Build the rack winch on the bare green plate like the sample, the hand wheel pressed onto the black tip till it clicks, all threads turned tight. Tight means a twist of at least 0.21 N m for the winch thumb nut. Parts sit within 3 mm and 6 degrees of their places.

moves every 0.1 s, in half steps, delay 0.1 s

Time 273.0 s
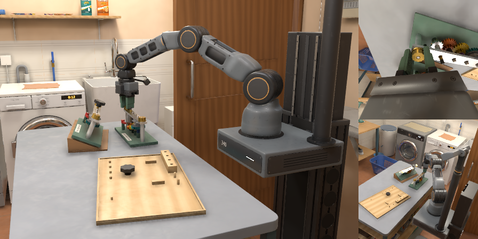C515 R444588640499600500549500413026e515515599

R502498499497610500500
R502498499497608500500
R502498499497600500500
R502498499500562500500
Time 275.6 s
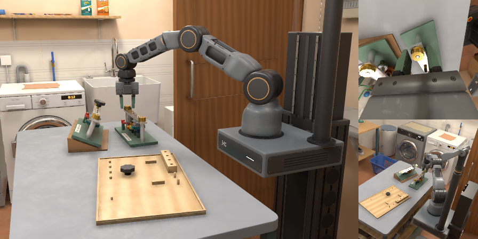C515 R445588639499600499593501538037e515515599

R500500500503394500500
R500500500500394500500
R500500500500396500500
R500500500502396499500
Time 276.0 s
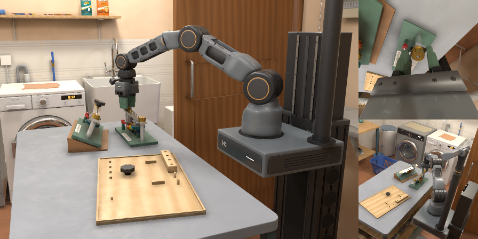C515 R445588639499600499528501596037e515515599

R500500500502396499500
R499500498502394499500
R500498500501394502500
R500498500501394502500
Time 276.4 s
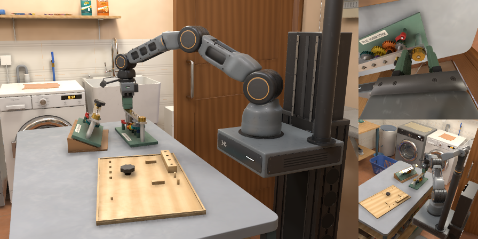C515 R445588639499600500459500591037e515515599

R500500500500394500500
R500502500502394499500
R500500500503396500500
R500498500501394502500
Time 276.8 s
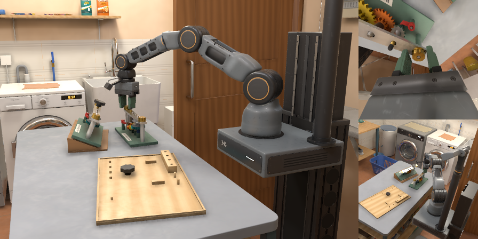C515 R445588639499600500403499524037e515515599

R500500500500396500500
R500502500502418499500
R500500500502462499500
hold
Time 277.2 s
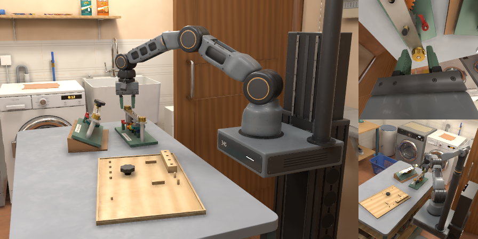C515 R445588639499600500403499477037e515515599

hold
R500500500498500501463
hold
hold
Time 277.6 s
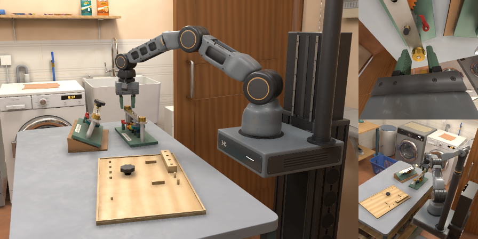C515 R445588639499600499403498476028e515515599

hold
hold
hold
R500500500500524500500
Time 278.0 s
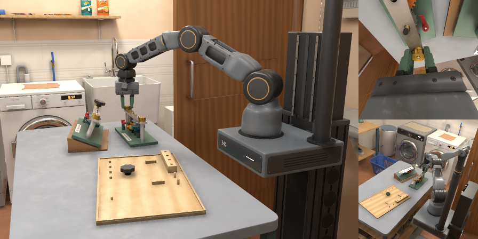C515 R444588639499600499402498479026e515515599

R500500500500564500500
R500500500500592500500
R502500499500600500500
R503500500499600498500
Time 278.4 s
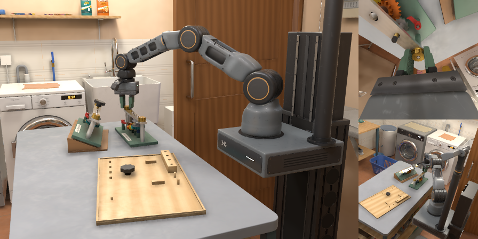C515 R444588639499600500411499545026e515515599

R503500500497600500500
R503500500497600500500
R503500500497600500500
R502500499497602500500
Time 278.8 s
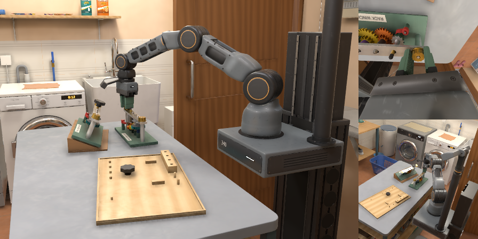C515 R444588639498600500467499594026e515515599

R502500499497602500500
R502500499497602500500
R502500499497602500500
R503500498497600500500
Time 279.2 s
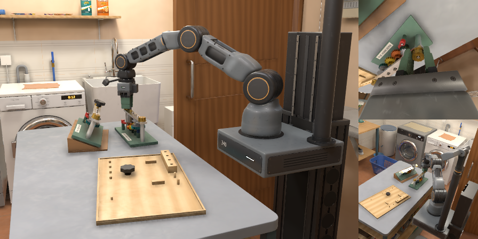C515 R444588640499600501533500594026e515515599

R503498498496602501500
R503498498496600501500
R503498498497602500500
R502498499498602501500
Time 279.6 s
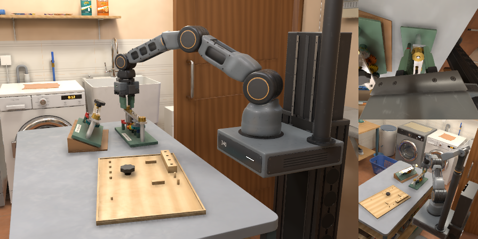C515 R444588640499600500594501535026e515515599

R502498499498600501500
R502498499497600502500
R502498499497602502500
R502498499498602501500
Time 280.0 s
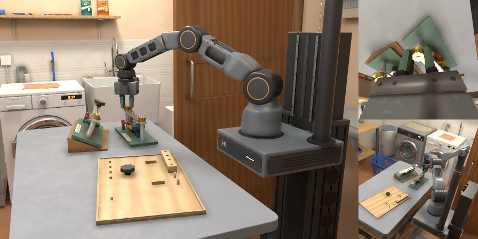C515 R444588640499600500595501470026e515515599

R502498499498602501500
R502498499498600501500
R500498497498602501500
R500498497498580501500
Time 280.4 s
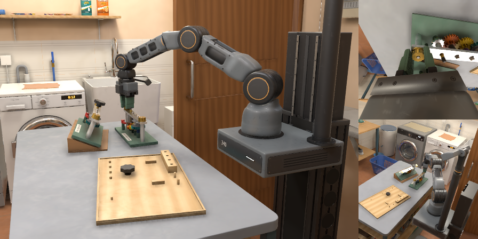C515 R444588640499600500547500412026e515515599

R502498499498538501500
R502498499
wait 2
R502498499500502500511
hold
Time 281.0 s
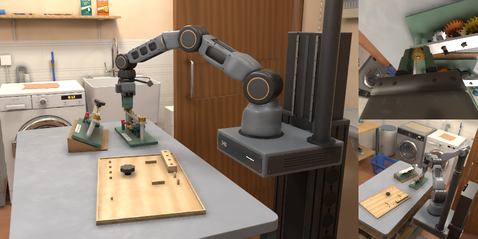C515 R444588640498600500533500406027e515515599

hold
hold
hold
hold
R499488498
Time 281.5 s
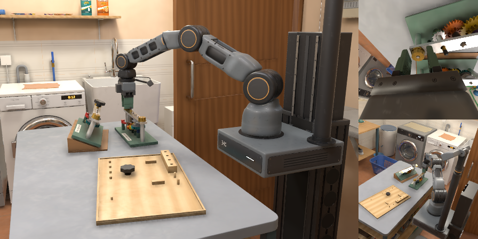C515 R445588639498600500532500405038e515515599

R500464497
R504452475500496500500
R508458437500488500500
R510474410502480499521
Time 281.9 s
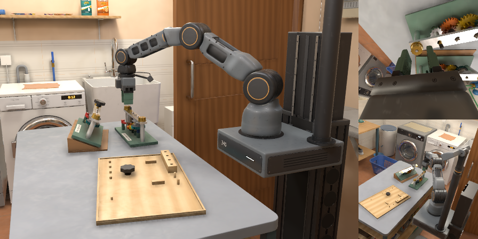C515 R445580635498600499534500406038e518508595

R512492399502478499500
R514506398499480498500
R514510398499480498500
R515510396499478498500
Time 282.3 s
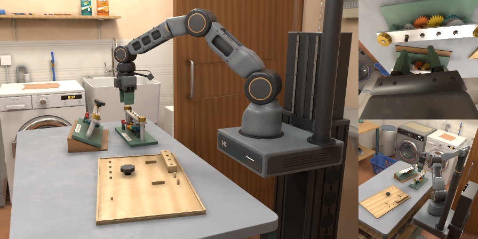C515 R448579613499600500549500413051e522498583

R514512395500478500500
R514512398500478500500
R514512398499478498500
R512510396499478498500
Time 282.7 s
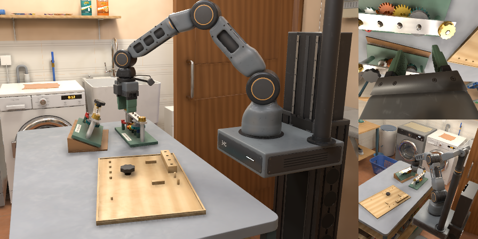C515 R452582587499600500565500424059e525493574

R512510396500480500500
R514512398498480501500
R515512396497478500500
R514510398499478498500
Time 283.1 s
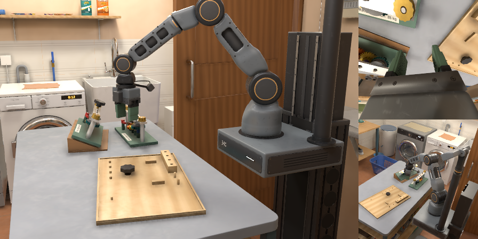C515 R455585564499600500576500435059e527491564

R512512396500478500500
R514512398500480500500
R515512396499480498500
R514512398499478498500
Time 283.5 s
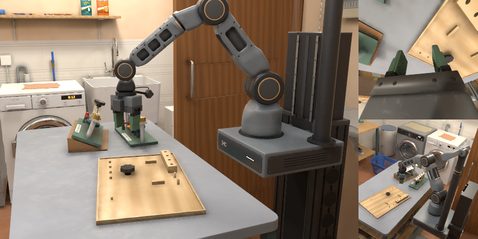C515 R458587544500600500585500447059e527491555

R514514398500478500500
R514522398500480500500
R513532403497480500500
R510540420497482500500
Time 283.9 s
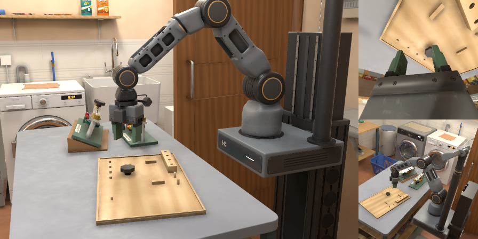C515 R461592521500600500592500461059e526495545

R507548442500488500500
R505544466500494500500
R501532484
R500516497
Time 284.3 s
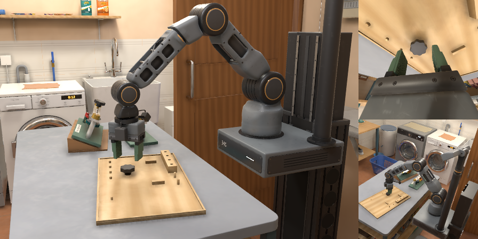C515 R463602510501600500595500469059e522500539

R500506500
hold
hold
hold
R499512498500498500500
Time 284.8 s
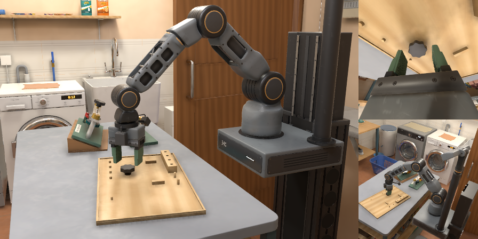C515 R463602510500600500595500469059e522501539

R497522500
R497524500
R500518500
R500518500
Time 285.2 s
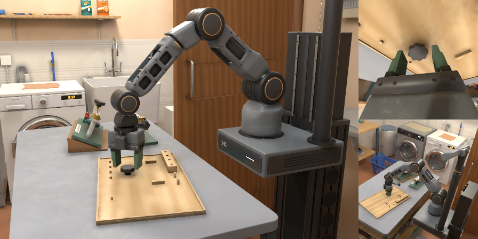C515 R462607510501600500595500470059e520503538

R500516500
R500510500
hold
hold
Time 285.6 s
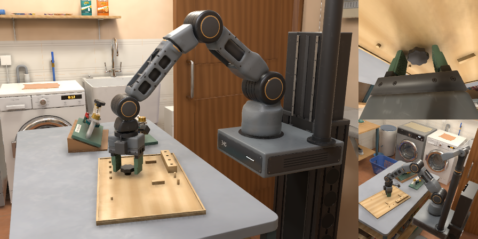C515 R462609510500600500595500470059e519504538

R500500500500500500460
R500500500500500500460
R500500500500500500460
R500500500500500500460
R500500500500500500460
